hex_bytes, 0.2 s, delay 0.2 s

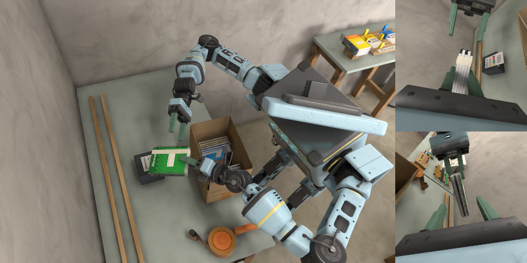R -51 873 659, -12 24 -96, -37 -91 -18, 70. L -16 883 550, -82 25 51, 37 91 16, 28. Base. Camera 1211, 2 79 61, 100 -3 0

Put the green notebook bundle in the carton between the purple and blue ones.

7FC8068028008008005CB800800800800800800D3F800800800
